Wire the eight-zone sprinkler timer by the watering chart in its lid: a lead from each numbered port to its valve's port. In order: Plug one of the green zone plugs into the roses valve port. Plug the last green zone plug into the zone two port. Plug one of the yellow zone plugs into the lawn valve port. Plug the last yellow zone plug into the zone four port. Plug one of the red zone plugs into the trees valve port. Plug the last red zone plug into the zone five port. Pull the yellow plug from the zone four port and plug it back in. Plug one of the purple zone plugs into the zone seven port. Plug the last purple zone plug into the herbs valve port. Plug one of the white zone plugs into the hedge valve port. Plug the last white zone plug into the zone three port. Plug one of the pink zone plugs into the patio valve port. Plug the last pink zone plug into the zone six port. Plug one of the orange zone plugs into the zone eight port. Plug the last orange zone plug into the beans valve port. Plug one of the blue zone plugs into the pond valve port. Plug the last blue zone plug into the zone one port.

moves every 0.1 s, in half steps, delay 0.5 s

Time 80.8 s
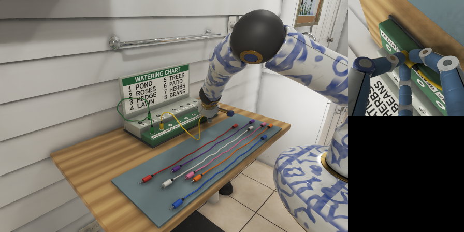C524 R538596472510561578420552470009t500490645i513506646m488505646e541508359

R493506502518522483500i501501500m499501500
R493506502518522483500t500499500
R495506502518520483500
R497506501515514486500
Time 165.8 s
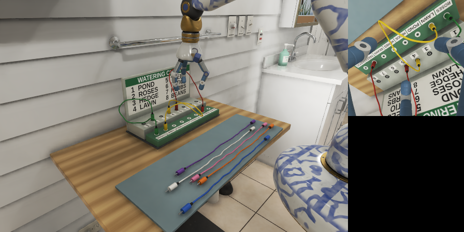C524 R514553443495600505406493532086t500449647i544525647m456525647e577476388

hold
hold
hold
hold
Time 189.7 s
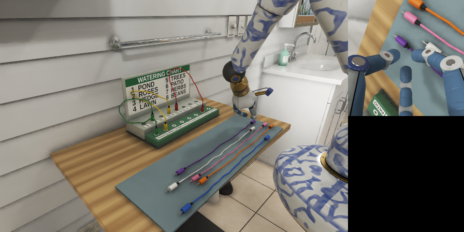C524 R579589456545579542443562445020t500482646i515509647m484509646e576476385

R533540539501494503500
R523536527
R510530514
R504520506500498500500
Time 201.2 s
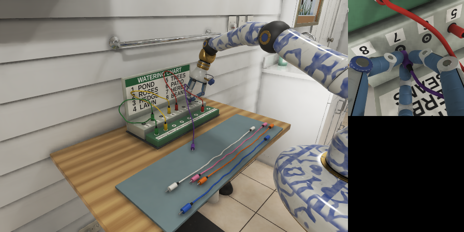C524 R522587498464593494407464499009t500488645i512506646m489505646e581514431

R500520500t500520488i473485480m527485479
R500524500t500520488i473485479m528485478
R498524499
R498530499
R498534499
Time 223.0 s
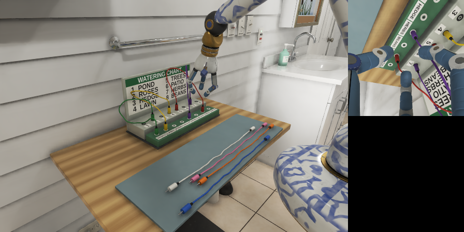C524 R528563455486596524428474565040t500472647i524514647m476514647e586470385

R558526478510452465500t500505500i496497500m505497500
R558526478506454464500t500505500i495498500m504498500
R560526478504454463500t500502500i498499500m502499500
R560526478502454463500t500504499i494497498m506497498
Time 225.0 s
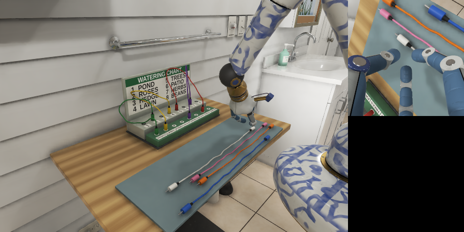C524 R573589440544579542443561446020t500482647i515509647m485509647e579473382

R524534553468496470500
R525536551470498471500
R521534531479498480500
R513530511491498490500
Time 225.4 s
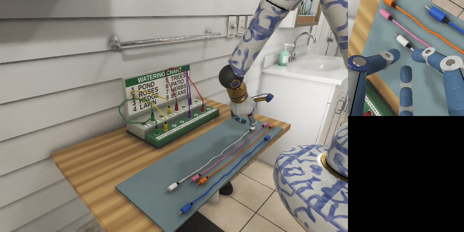C524 R573590440545579542443562445019t500482647i515509647m485509647e579473382

R508518501
R503510499t500503500i497499500m503498500
Rt500506500i495498500m505497500
Ri495497500
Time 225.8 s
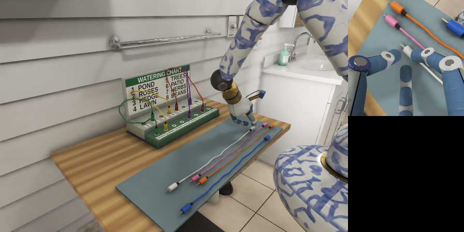C524 R578596449559576528457559432017t500483647i514508647m485508647e571483395

Rt500506500i495497500m505497500
Rt500506500i495497500m505497500
Rt500506499i499500499m504498499
R500500500501500503500t500501499i496498498m504499498
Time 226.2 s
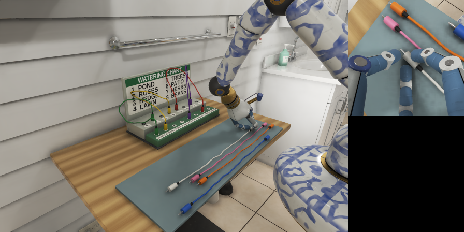C524 R580601451562574525460558429015t500485647i513508647m487508647e569487398

R499500502514500513500t500503497i492496495m508497495
R496498505527500526500
R494496506533500533500
R494496504531500532500t500502499
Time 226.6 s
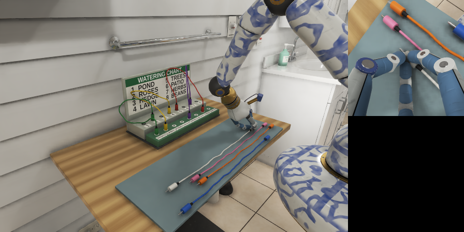C524 R580600451562574525460558429005t500491647i510505648m490505648e569487398

R497496501520500522500t500498500i494500497m504499497
R501496498t500493501i500503499m498503499
R503498499t500489501i504505499m495505499
Ri506506500m494505500
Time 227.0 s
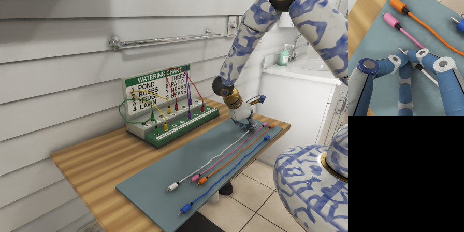C524 R580601451555577532454560435003t500494645i511503647m490504647e570484395

Rt500494501
Ri503502501m498501501
hold
R502506505500496500500
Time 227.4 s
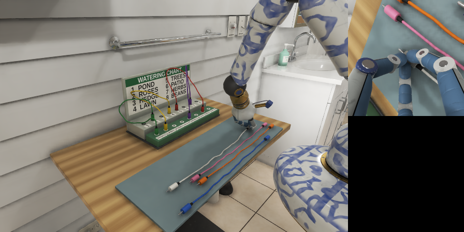C524 R579600452543579544445562444004t500492645i510504647m490504647e571480389

R504512508500492500500
R502512505498492499500
R502508501
hold
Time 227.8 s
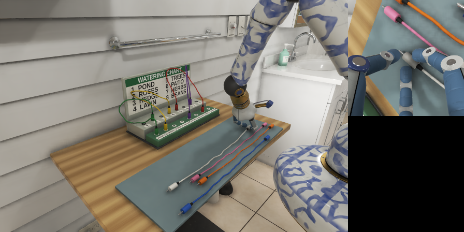C524 R579600452543579544445562444020t500482647i516509647m484509647e572480389

hold
Ri500502500m500502500
Rm500503500
Rt500503500i497500500m503501500
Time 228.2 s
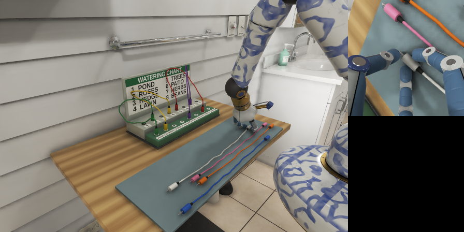C524 R579602453541579545448561441019t500482647i516508647m485508647e570481389

Rt500506499i496499500m504499500
Rt500506500
Rt500505500i496499500m505499500
Rt500504500i500501500m500502500
Rt500502498i496499498m504499498
R501496503t500503498i494497497m506498497
R499472502t500503498
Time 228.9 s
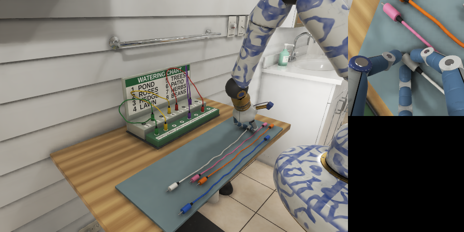C524 R579602453541579545447561441013t500487646i514507646m486506646e570481389

R495446502502500501500t500503499i493497497m507497497
R482434509504500501500
R463440517505502504500
R438458527507502504500m507498497
R422474537511502506500i493499497
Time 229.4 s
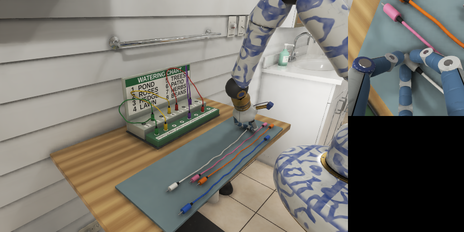C524 R579602453541579545448561441011t500489646i513507646m487506646e571481389

R414484540511502506500
R412488542513502506500
R412490542513502506500i493499498
R414494540513502506500m507499498
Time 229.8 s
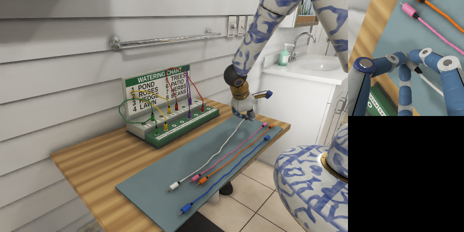C524 R575590455540579547446562443009t500490646i513506646m487506646e578475386

R431510536509502505500
R450524529507500504500t500501500m508499497
R475522519i493499497
R492508506
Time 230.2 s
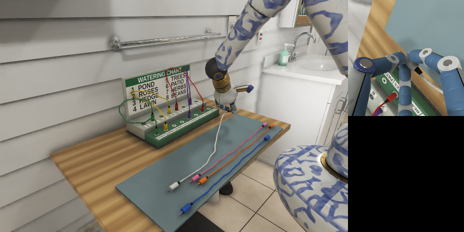C524 R558585463538577552443563448009t500490646i512506646m487506646e572479388

Rm507498497
hold
hold
R501506503509500510500
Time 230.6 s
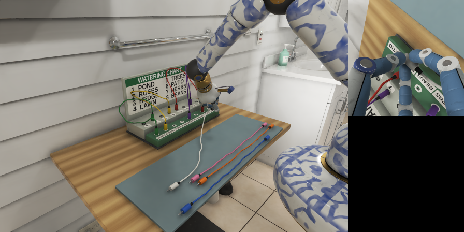C524 R543587470537574556440565453009t500491645i513506647m487506647e564487391

R503512503517502518500t500499500
R504514501522502522500m508499497
R504516501522500522500
R503516503522500522500
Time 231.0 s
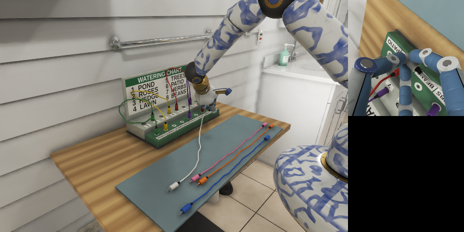C524 R542588471536574557440565453009t500491646i513506647m487506647e563488392

R503516503522500522500t500502499i494497497m506497497
R503516503521500524500e457526445
R504516501518500523500i494498497e452534441
R502510501512500515500m507498497
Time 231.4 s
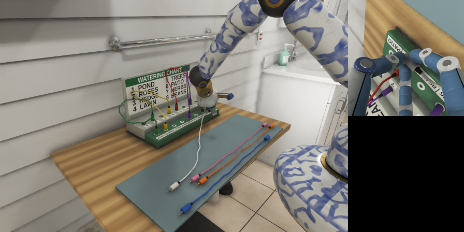C524 R543590472529572564433562460009t500490646i512506647m487506647e562487388

R499508502
R496508505m507499497
R494506504500502500500
hold
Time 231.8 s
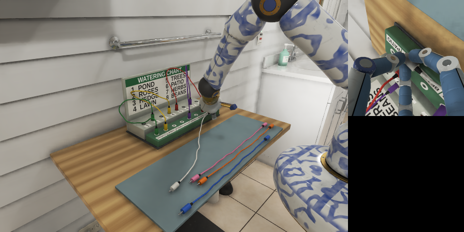C524 R543593473517565574423556469009t500491645i513505646m487506647e555491379

R500500500501502498500i495499498m505499498
R497502501506506494500t500501500i498500499m502500499
R494504500513512487500t500499500i501500500m499500500
R491506497515516482500t500498500i501501500m499501500
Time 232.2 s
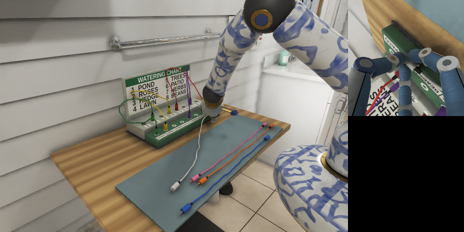C524 R542595473513562578420552472008t500491645i513505646m487506646e550495374

R491508497517518482500t500498500i501502500m499501500
R492508499517518482500m499501500
R490506499518516483500
R492506497518516483500
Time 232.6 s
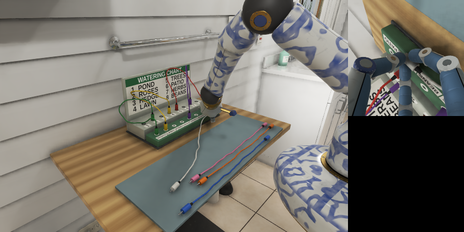C524 R542596474516560578420554475009t500491645i513505646m487506647e549496375

R492506497518514485500m501500500
R494504498511508491500t500502499i500499500
Ri499499500
R500500500501500498500t500503498
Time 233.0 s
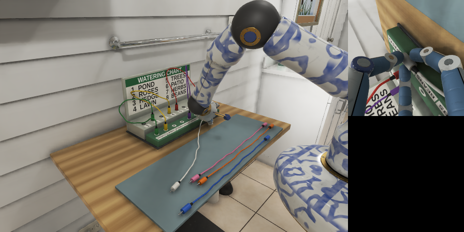C524 R540597473532548582425566491013t500488646i515506647m486506647e544504375

Rt500503498
Rt500503498
hold
Rt500504499
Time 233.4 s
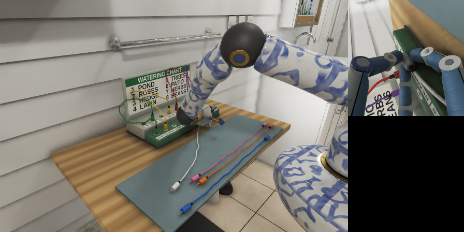C524 R539597473544535583432573506014t500486646i515507646m486507647e540514375

hold
hold
hold
hold
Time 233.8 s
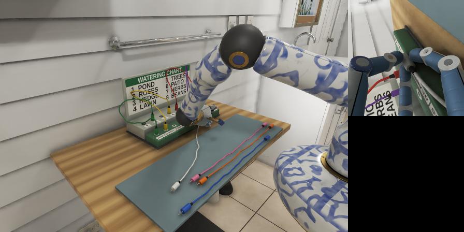C524 R539597473544534583432573506013t500487645i514506647m486507647e540514375

hold
hold
Rt500504498
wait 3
Rt500499500i497500500m501501499
Rt500498501i495499500m501501500
Rt500498501i495499500
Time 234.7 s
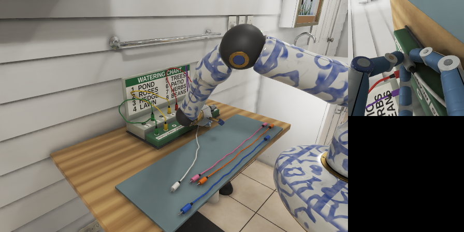C524 R539597473544534583432573506012t500488646i514506647m486507647e540514375

Rt500502499i497499498m504498498
Rt500507497i493497495m509494495
Rt500511495i489494493m514491492
R501498498t500508496i491495495m511493494
R506488494t500506497i493497496m509494495
R513476487499500504500
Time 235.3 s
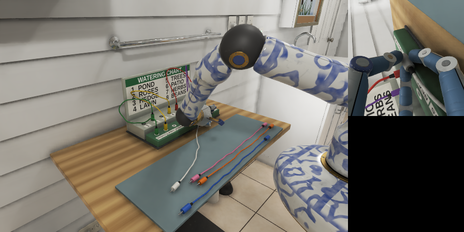C524 R539597473544534583432573506013t500486646i512506647m486508647e540514375

R513462479489500513500
R507456473479500525500
R503456472471502535500
R498464474467502540500t500507496i492496495m510492494
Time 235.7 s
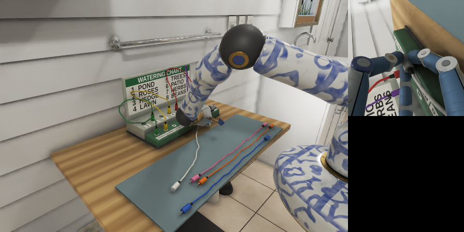C524 R539597473544534583432573506009t500488645i511505646m487507646e540514375

R491472476465502541500t500509496i490495495m511491494
R485476476466504539500m512491493
R479482474466504539500t500509495
R477488475463504540500
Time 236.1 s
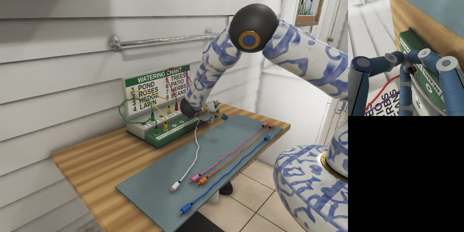C524 R541591469541544580426567500010t500488645i511505645m487507646e545502373

R474492476463504540500
R471496480462504538500
R467498478462506538500
R467500478462506538500
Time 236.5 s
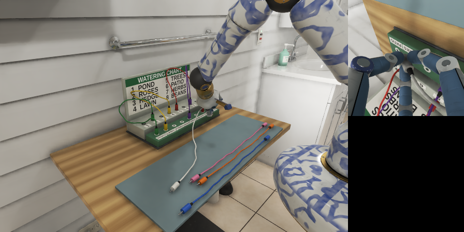C524 R540585463525571566410542489009t500488646i511505645m487506646e562484378

R470502477460506537500
R467502478458506536500i491495495m512490493
R464502481458506536500
R462506487461504535500
